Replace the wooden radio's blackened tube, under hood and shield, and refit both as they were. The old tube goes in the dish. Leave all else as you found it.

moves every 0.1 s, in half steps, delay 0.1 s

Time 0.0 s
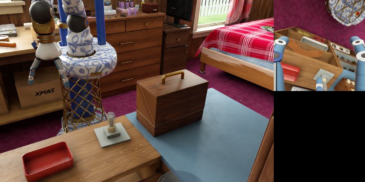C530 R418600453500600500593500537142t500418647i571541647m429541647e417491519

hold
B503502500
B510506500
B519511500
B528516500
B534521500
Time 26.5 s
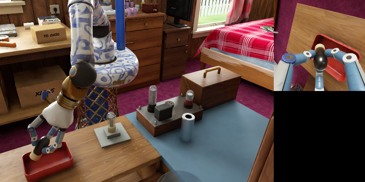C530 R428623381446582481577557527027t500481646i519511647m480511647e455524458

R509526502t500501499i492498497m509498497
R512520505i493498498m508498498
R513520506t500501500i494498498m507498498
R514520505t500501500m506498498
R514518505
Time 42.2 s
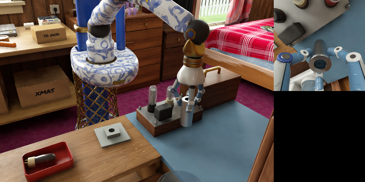C530 R544605417500600498583499445037t500474646i525514646m478513646e487517471

R476424575
R476426578
R475428579
R474442576
R478460572
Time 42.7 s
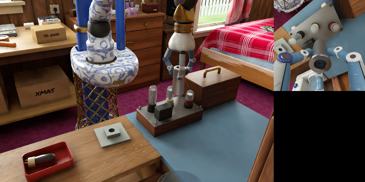C530 R536582439501600498583498445037t500474646i525514646m478513646e475495492

R486496549
R493526523
R497524506
hold
R499500501
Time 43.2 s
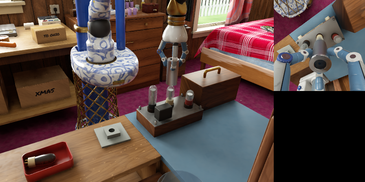C530 R534583448500600499583499445037t500474646i525514646m478513646e474492496

hold
hold
hold
R500522500503500500500
R500546500
R501562499
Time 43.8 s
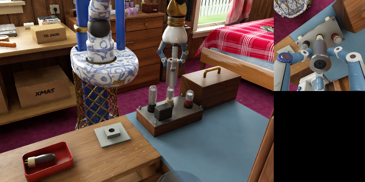C530 R534585448500600500583500445037t500474646i525514646m478513646e474493495

R500566500t500512495i482492493m517492493
R499566501
R500558500
R500542500
R500528500
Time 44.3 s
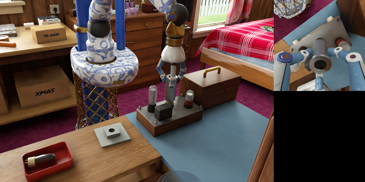C530 R534604448500600500583500445037t500475646i525515646m477513646e478498488

R499520501
R500516500
R500514500
R500512500
R500508500
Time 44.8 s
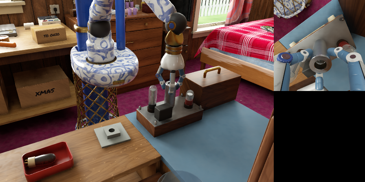C530 R534609448500600500583500444037t500475646i525515646m477513646e479500486

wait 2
Rt500506498i491495497m509495497
R499500501t500499500i499500500m501500500
R499498501i501500500m499500500
R500494500t500498500i501501500m499501500
R500478500t500498500i502501500m499501500
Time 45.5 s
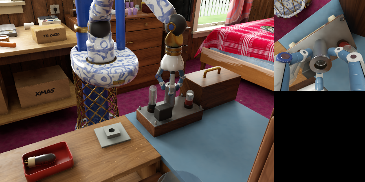C530 R534609448500600500583500445041t500473646i526516646m476514647e479499486

R503456503t500497500i502501500m498501500
R515438511500504500500t500492500i506503500m493504499
R532436521500510500500
R559454536500514500500t500494501i503501500m495503500
R578478548501520501500i501500500
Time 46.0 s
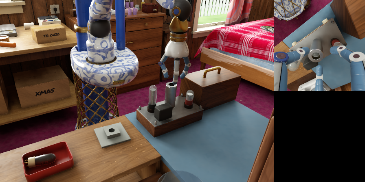C530 R539596451501600500580499441055t500465646i532519647m470518646e478496491

R584490554501522501500
R585492555500522500500
R584490556500522500500
R585492555501522499500
R585492555500522497500
